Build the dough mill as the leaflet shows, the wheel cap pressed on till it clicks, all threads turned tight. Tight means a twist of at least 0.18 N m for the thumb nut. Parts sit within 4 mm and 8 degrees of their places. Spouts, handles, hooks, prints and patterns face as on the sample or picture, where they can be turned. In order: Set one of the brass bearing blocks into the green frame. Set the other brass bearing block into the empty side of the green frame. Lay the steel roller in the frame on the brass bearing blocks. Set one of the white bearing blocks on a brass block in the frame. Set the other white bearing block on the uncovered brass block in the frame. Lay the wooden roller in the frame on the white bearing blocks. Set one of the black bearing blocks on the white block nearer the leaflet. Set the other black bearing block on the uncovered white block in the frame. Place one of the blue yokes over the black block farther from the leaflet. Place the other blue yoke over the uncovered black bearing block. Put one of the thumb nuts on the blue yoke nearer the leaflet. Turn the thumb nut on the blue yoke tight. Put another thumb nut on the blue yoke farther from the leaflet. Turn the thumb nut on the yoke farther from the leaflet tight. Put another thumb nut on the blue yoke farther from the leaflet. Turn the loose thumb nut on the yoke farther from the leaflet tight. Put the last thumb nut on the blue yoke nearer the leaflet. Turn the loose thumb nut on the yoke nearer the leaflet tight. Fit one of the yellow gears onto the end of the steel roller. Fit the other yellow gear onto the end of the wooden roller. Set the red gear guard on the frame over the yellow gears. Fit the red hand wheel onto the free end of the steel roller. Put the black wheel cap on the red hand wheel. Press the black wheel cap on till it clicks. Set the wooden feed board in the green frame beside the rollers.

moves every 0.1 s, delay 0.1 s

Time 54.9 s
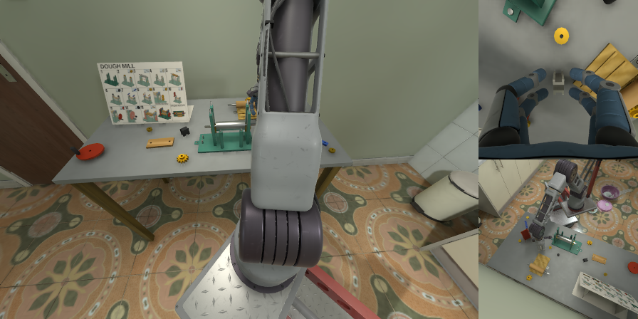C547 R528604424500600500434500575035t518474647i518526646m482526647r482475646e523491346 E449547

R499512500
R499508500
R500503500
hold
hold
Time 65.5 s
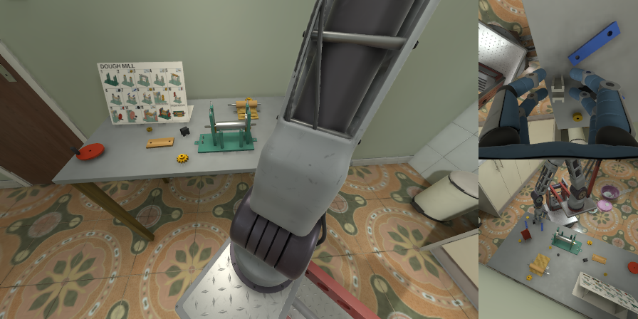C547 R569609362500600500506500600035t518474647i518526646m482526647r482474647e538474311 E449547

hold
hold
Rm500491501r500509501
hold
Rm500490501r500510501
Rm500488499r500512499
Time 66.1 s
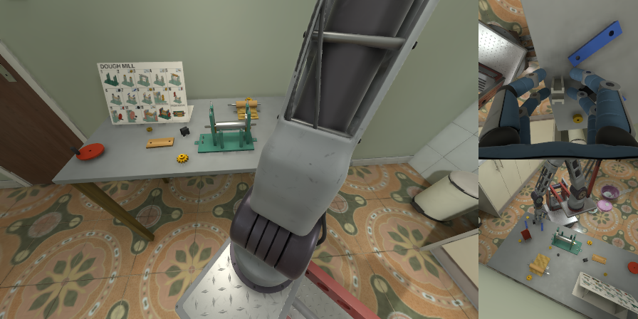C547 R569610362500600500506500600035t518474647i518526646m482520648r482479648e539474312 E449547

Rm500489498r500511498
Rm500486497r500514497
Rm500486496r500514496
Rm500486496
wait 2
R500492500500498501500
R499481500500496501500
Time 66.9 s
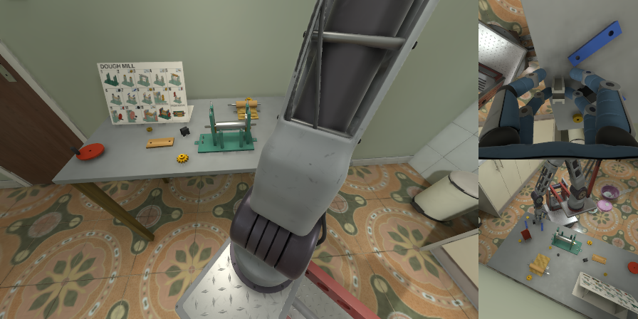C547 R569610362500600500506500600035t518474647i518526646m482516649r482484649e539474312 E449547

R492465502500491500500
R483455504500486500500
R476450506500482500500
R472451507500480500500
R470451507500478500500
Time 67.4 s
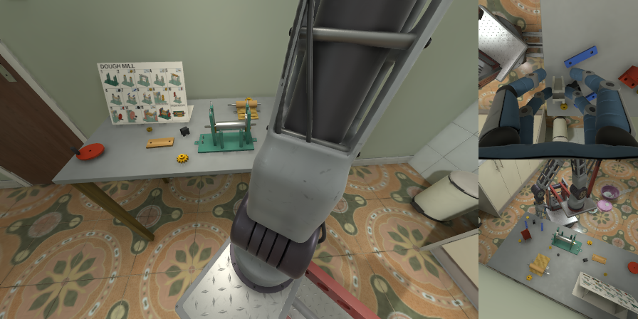C547 R562590364500600500484500599035t518474647i518526646m482516650r482484649e530469300 E449547

R469452507500476500500
R467455508500475501500
R464458508500474501500
R460461509500474501500
R456466511500474500500
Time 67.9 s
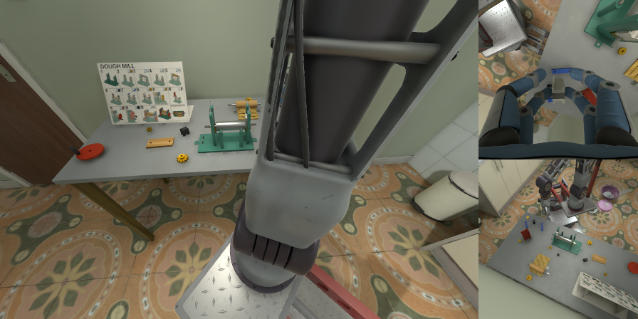C547 R545567368500600500444500583035t518474647i518526646m482516650r482484649e521467286 E449547

R451475512500473500500
R448482512500473500500
R446491513499473501500
R445497513499474501500
R445501513500475501500
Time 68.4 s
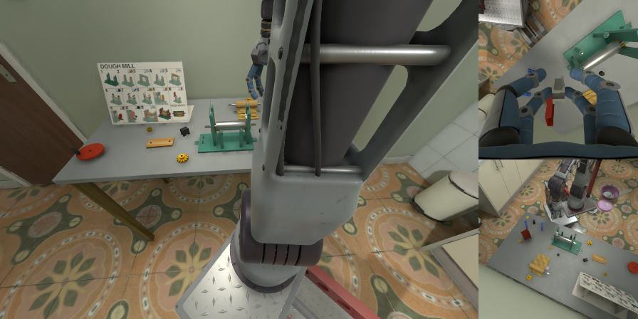C547 R520557374501600500412501548035t518474647i518526646m482516650r482484649e518466283 E449547

R444501513501476501500
R444503514500477501500
R444504513500478501500
R445505513500480501500
R447508513500482501500
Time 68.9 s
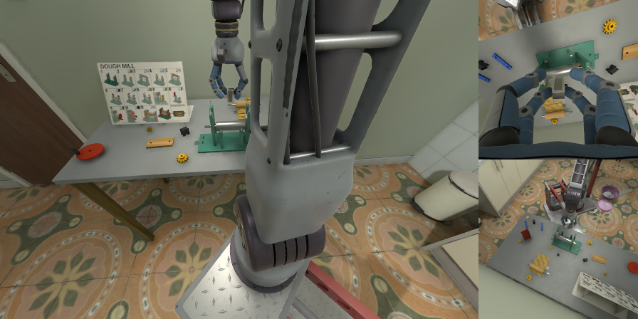C547 R491558380500600500400500509035t518474647i518526646m482516650r482484649e514467292 E449547

R458517510500487500500
R471524507500492500500
R485523503501496501500
R495517502
R500508500
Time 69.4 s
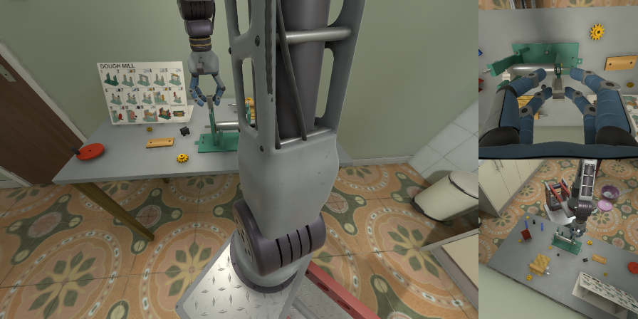C547 R475567384500600500400500491035t518474647i518526646m482516650r482484649e508470303 E449547

hold
hold
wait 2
R501500500
R501500500499501501500
R501501500
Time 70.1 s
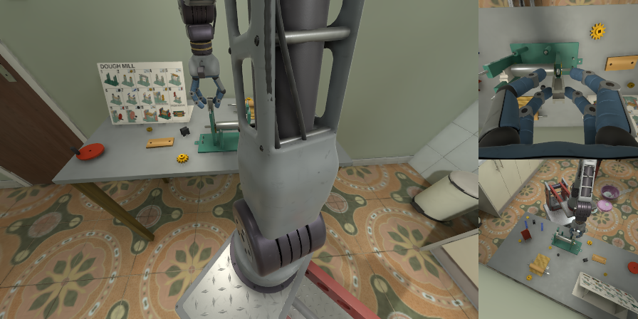C547 R475568384500600500400500491035t518474647i518526646m482516650r482484649e508470303 E449547

R500503500
R500504500
R500504500
R500504500
R500504500
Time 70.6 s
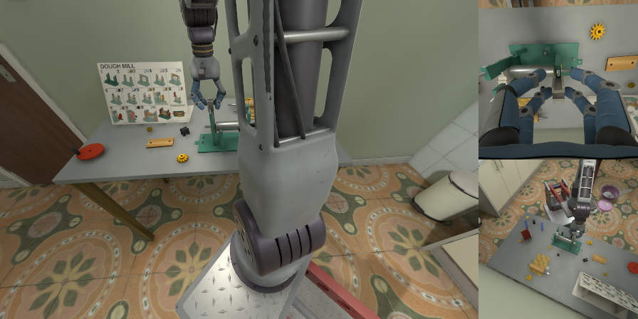C547 R475570384499600500400499492035t518474647i518526646m482516650r482484649e508470304 E449547

hold
hold
hold
R500506500
R500513500
R500517500
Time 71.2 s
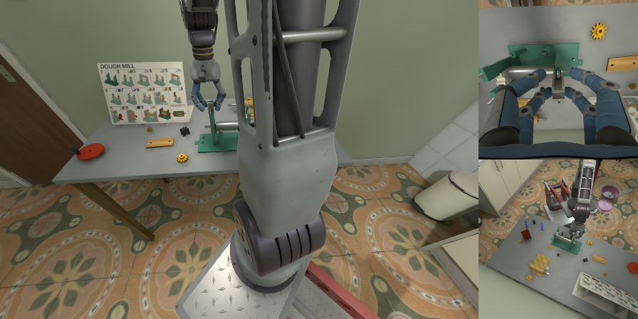C547 R475572384499600500400499492035t518474647i518526646m482516650r482484649e507470304 E449547

R500516500
R500516500
R500516500
R500516500
R500516500
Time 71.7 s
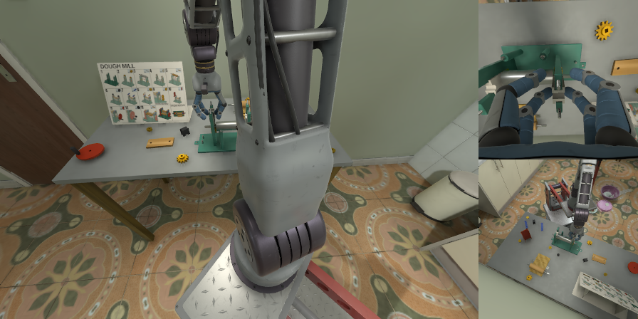C547 R475580384499600499400499492035t518474647i518526646m482516650r482484649e506471308 E449547

R500516500
R500515500
R500511500
R500506500
R500503500
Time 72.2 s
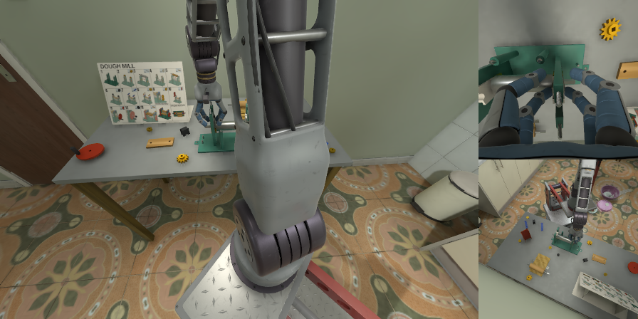C547 R475587384499600500400499492035t518474647i518526646m482516650r482484649e505473311 E449547

hold
hold
Rm500508500r500492500
Rm500511500r500489500
Rm500510499r500490499
Rm500508499r500492499
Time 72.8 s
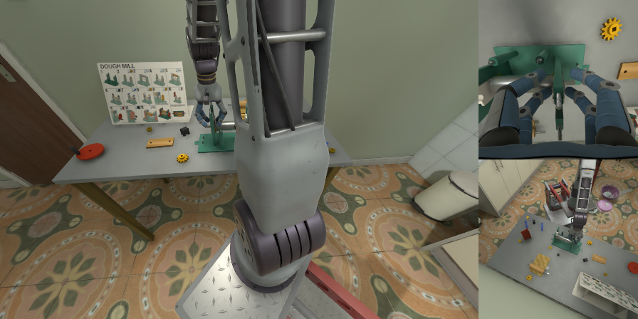C547 R475588384499600500400499492035t518474647i518526646m482521649r482479649e504473312 E449547

Rm500503498r500498498
Rm500500499
Rm500499499r500501499
Rm500499499
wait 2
R500487500t500497500i500503501m500503500r500498500
R500473500t500493500i500507501m500507500r500494500
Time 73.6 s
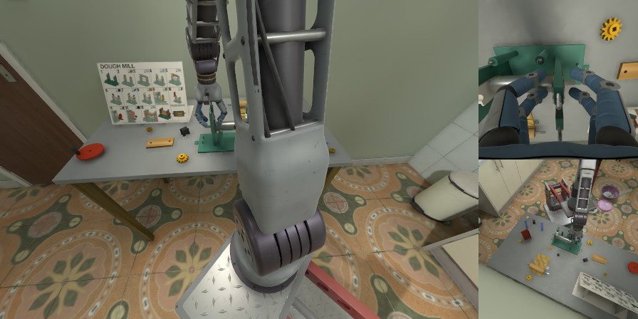C547 R475588384499600500400499492035t518474647i518526646m482526647r482474647e504473312 E449547

R500457500t500491500i500510501m500510500r500491500
R501451501t500492500i500509500m500509500r500491500
R504449509
R509458520
R515479534
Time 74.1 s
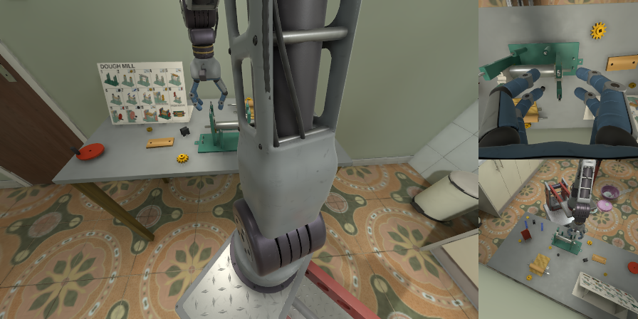C547 R476568385499600500400499492056t518464647i518536647m482536647r482464647e508470304 E449547

R520500544
R522515549500504500500
R523519548500510500500
R522521548500519500500
R522522548500526499500
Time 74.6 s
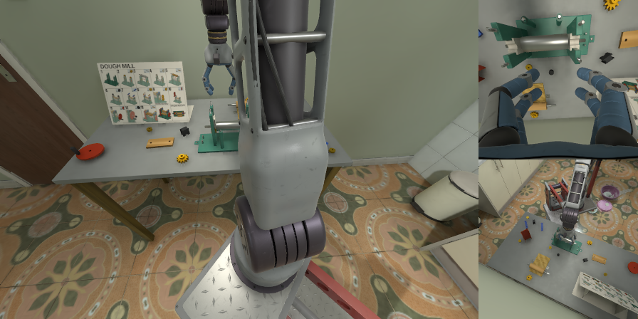C547 R485566406498600499400498498058t518463647i518537647m482537647r482463647e508475320 E449547

R521523547501533499500
R521524546501537499500
R521524546501539500500
R521525546500540500500
R521525546500540500500
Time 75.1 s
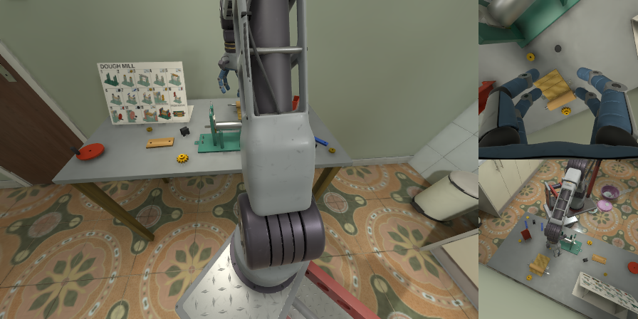C547 R496578430499600499415500553058t518463647i518537647m482537647r482463647e509488341 E449547

R521526546500540499500
R521526546501538499500
R521527545501536500500
R519529543501531500500
R517530538500526500500
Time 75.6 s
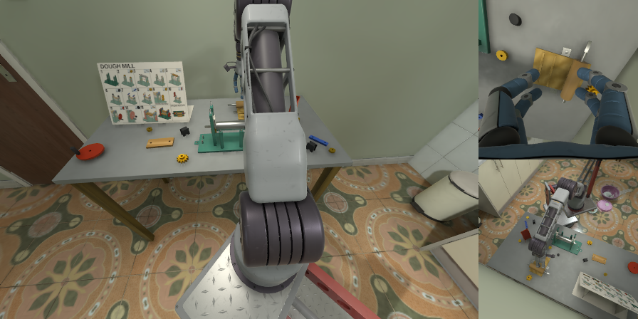C547 R507591454500600499467500594058t518463647i518537647m482537647r482463647e513508362 E449547

R511528525501516500500
R506522511501506500500
R501512503
hold
hold
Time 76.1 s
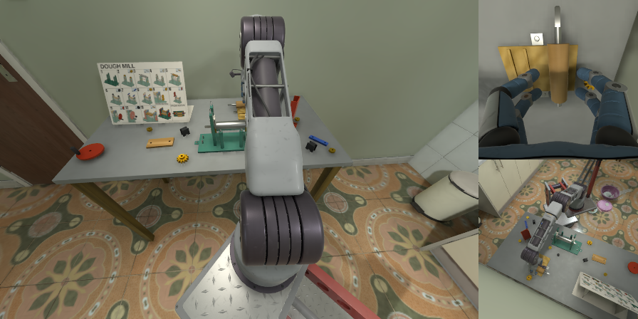C547 R512603465499600500491500600058t518463647i518537647m482537647r482463647e515524372 E449547

hold
hold
R500506500t500502500i500498500m500498500r500502500
R500513500t500505500i500495500m500495500r500505500
R500518500t500505500
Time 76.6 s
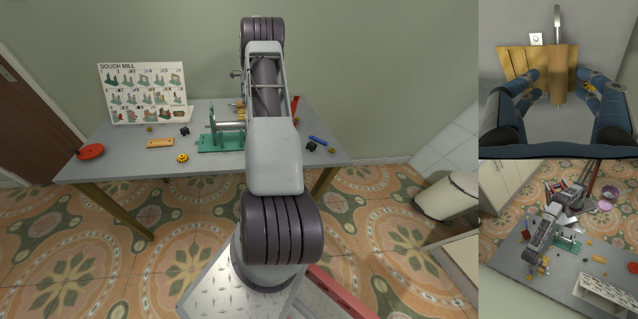C547 R512605465500600500491500600056t518464647i518537647m482536647r482464647e515524372 E449547

R500517501500501500500t500505500i500495500m500495500r500506500
R500513500t500505500i500494500m500495500r500506500
R500508500t500506500i500494500m500495500r500506500
Rt500506500i500494500m500494500r500506500
Rt500506500i500494500m500494500r500506500
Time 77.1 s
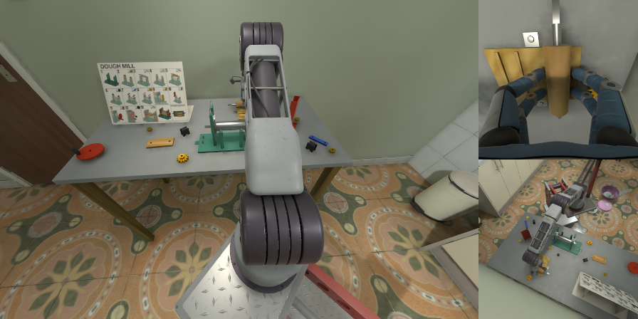C547 R512611465500600500492500600039t518473647i518528647m482529647r482472647e515526373 E449547

R500500500t500501500i500494500m500494500r500506500
Rt500507498i500491497m500491497r500510497
Rt500521492i500472489m500473489r500528488
Rt500532485i500457477m500458478r500543476
Rt500535482i500453472m500454473r500547471
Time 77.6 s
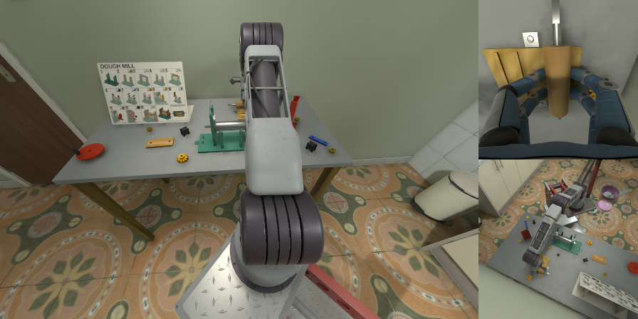C547 R512611465500600500492500600032t518476647i518525647m482525646r482476647e515526373 E449547

Rm500454473r500546472
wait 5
R500492500
R500485500
R500477499
R499473496
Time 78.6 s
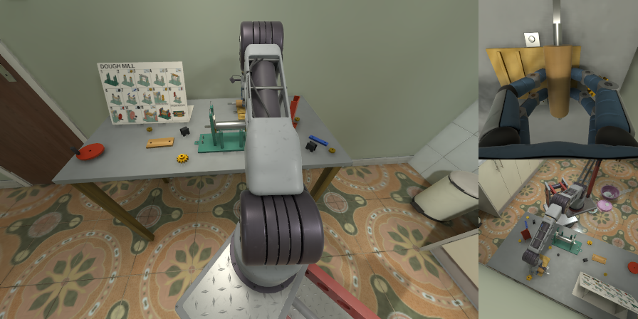C547 R512608465500600500492500600031t518477646i518525646m482525646r482477646e515526373 E449547

R496466482
R492463468
R489463457
R488467454
R487468453
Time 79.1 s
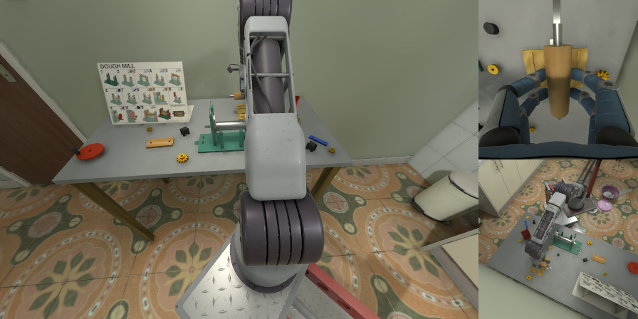C547 R509593454500600500492500600031t518477646i518525646m482525646r482477646e514508362 E449547

R487469453
R487470452
R488470452
R488470451
R488471451
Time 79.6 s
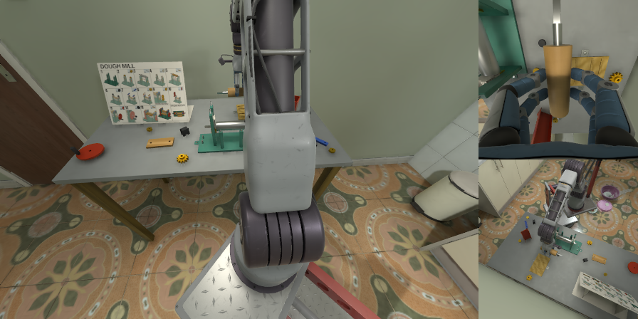C547 R503578429500600500492500600031t518477646i518525646m482525646r482477646e512487340 E449547

R486473451
R487474451
R487476450
R487482450
R488502456
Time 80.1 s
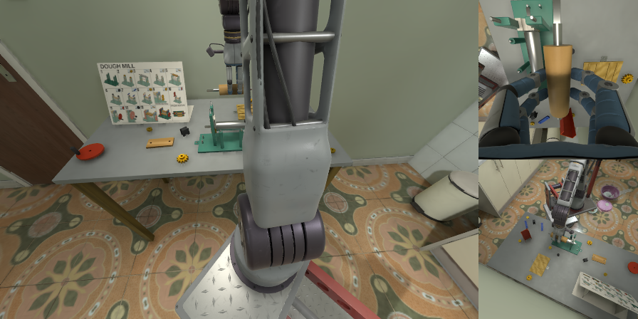C547 R496564404500600500492500600031t518477646i518525646m482525646r482477646e511473315 E449547

R491523467
R495537482
R498537493
R500529500
R501517500
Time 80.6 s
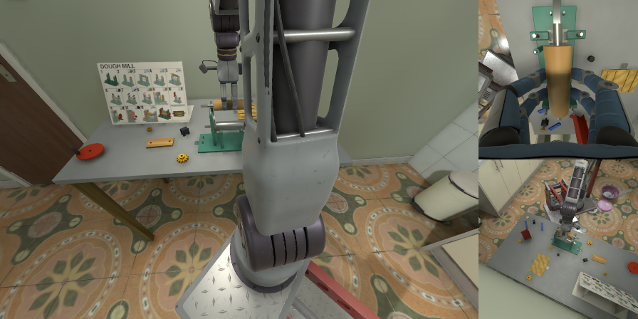C547 R493575390500600500492500600031t518477646i518525646m482525646r482477646e511471307 E449547

R501507500
hold
hold
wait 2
R500503501
R499506501
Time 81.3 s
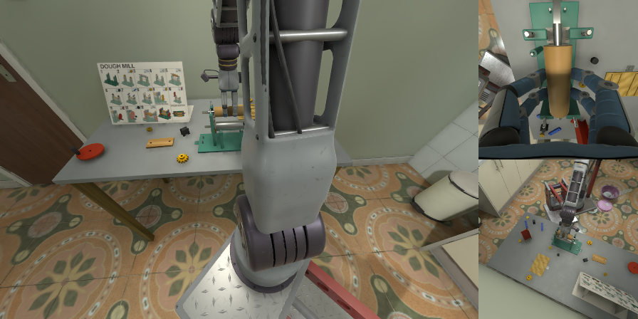C547 R493580390500600500492500600031t518477646i518525646m482525646r482477646e511471310 E449547

R499508500
R500508500
R500508500
R500508500500500501500
R500506500
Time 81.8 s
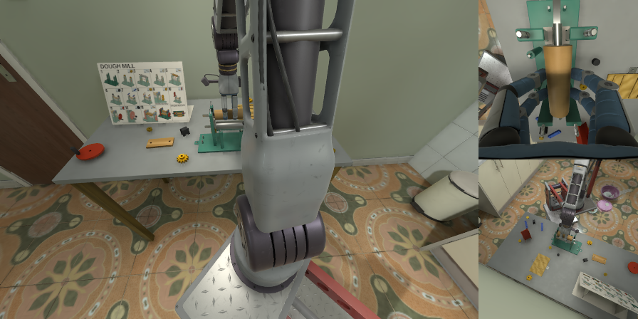C547 R493584390500600500492500600031t518477646i518525646m482525646r482477646e510472312 E449547

R501505500
hold
hold
hold
Rt500493500i500494498m500495498r500504498
Rt500478499i500513500m500513500r500487500
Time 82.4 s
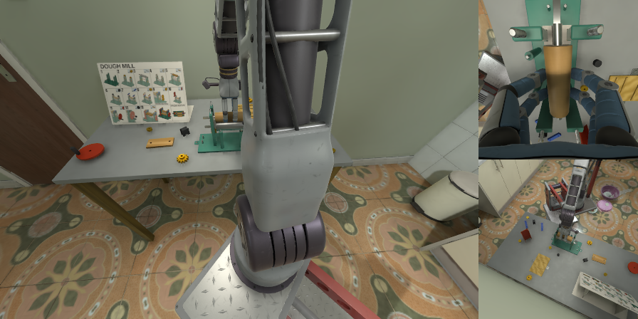C547 R493586390499600500492500600031t518477646i518525646m482525646r482477646e510472313 E449547

Rt500478499i500514500m500514500
Ri500515501m500515501r500487500
R500501500t500501501i500508500m500507500
Rt500508501i500501500m500501500r500498500
Rt500508501i500497500m500497500r500501500
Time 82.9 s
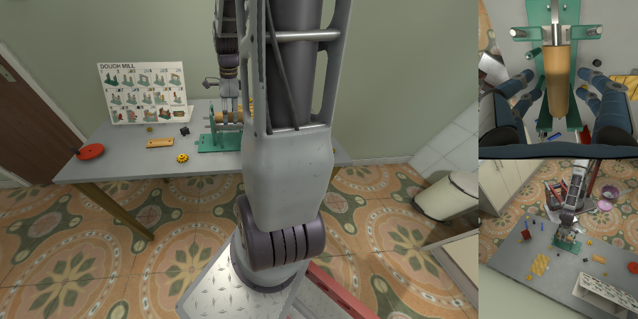C547 R493586390499600500492500600067t518456645i518539647m482539646r482462646e510472313 E449547

Rr500502500
hold
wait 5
R500501500
hold
hold
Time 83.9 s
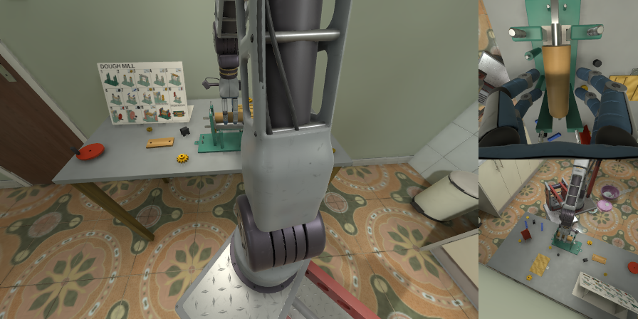C547 R493586390499600500492500600057t518464646i518537647m482536646r482463646e510473313 E449547

hold
R500487500t500503500i500496500m500497500r500503500
R500473500t500507500i500493500m500493500r500507500
R498458500i500495500m500490500r500510500
R493454501t500505500i500495500m500495500r500505500
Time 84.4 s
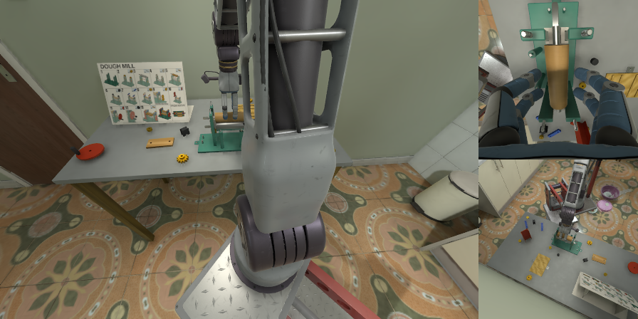C547 R493579390499600500492500600047t518468646i518532647m482532647r482467646e511472310 E449547

R477461503t500505500i500495500m500495500r500505500
R459476507t500504499i500492498m500494499r500506499
R448488509499499500500t500513496i500480494m500480494r500520494
R446494510500497500500t500501500i500499500m500500501r500501500
R445499510500493500500t500497502i500505502m500506502r500495502
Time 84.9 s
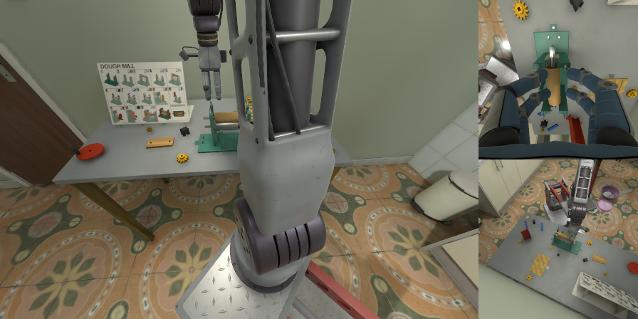C547 R476565393499600499491500600021t518480644i518517644m482517644r482483644e507471308 E449547

R445503509500488500500t500494502
R448513509500484500500
R452524508500482500500m500501500
R459535508500481501500
R465542506500480501500
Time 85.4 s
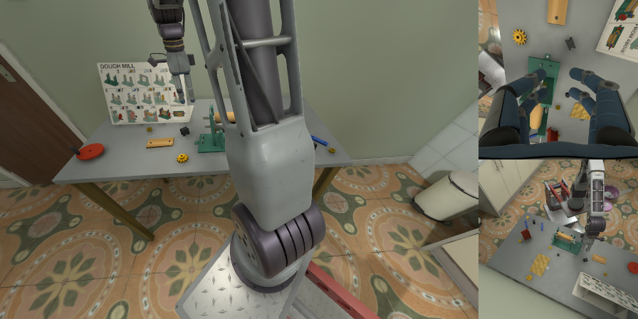C547 R450571397500600499467501594035t518474646i518525647m482526647r482475647e495477319 E449547

R470546505501480501500
R473549504501481500500
R477549504500483500500
R481548504500486500500
R489538502500491500500
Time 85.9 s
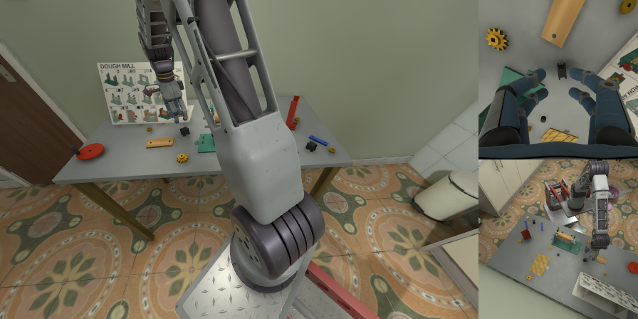C547 R436595400500600499439501579035t518474646i518526647m482526647r482475647e483487330 E449547

R496527500
R500513500
hold
hold
hold
R500500500
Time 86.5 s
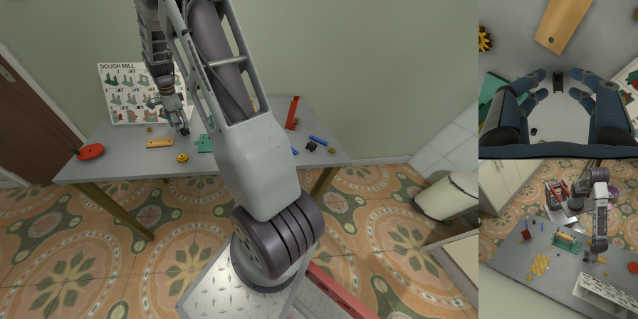C547 R434604401500600500434501575035t518474646i518526647m482526647r482474647e479492335 E449547

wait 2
R500507500500499500500
R501514500500498500500
R501516500
R501512500
R500507499
hold
